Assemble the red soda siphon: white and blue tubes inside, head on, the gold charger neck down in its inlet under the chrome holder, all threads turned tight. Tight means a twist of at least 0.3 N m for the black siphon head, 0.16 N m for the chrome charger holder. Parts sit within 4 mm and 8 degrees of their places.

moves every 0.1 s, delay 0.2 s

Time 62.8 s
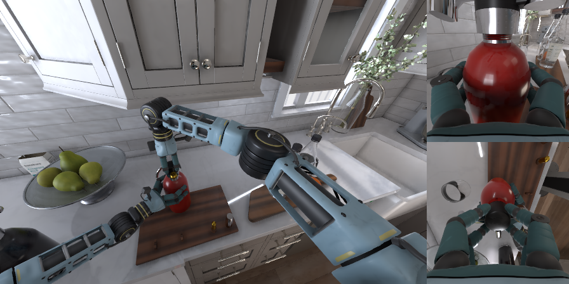C537 R460598343500600500526500404021t519481630i519519631m481518630r481481630e528553309 L461626343564500577577500436088t519550631i519446632m481443632r481554632e390591243

R502499499500576500500
R502499499500567500500
R502499499500554500500
R502499499500535500500
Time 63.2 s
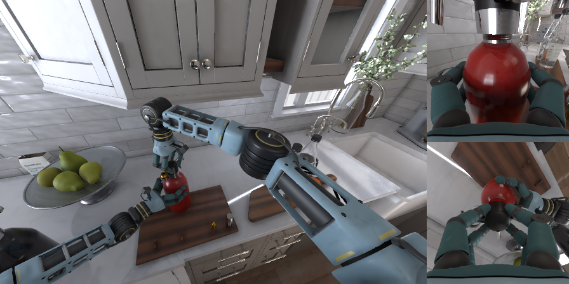C537 R460598343500600500445500416021t519481630i519519631m481518630r481481630e529553309 L461626343564500577577500436088t519550631i519446632m481443632r481554632e390591243

R502499498500519500500 Lt500469499i501546495m501540499r501457497
Rt499517493i501470485m501471485r501529485
Rt499515495i501473488m501474488r501526488
Rt499518493i501470484m501471485r501529485
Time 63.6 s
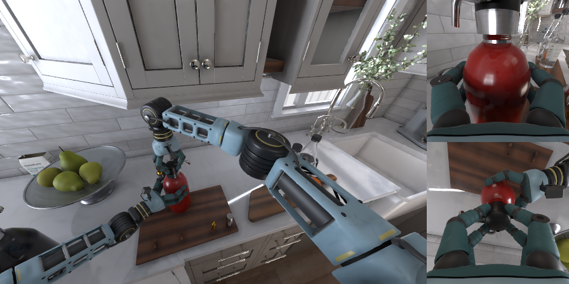C537 R460598343500600500413500451021t519481630i519519631m481518630r481481630e529553309 L461626343564500577577500436088t519550631i519446632m481443632r481554632e390591243

Rt499520491i501466481m501467482r501533482
Rt499517494i501472487m501473487r501527487
Rt500506498i500490497m500490497r500510497
R502499499t500499500i500501500m500501500r500499500
Rt500497500i500503500m500503500r500497500
Rt500496500i500504500m500504500r500496500
hold
